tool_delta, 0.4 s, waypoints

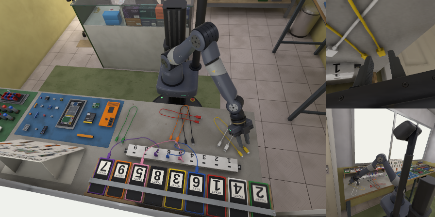R 344 875 327, 28 77 -58, 90 0 43, 31. Base. Camera 908, -7 84 54, 100 8 0

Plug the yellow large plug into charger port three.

R495499527499500499497
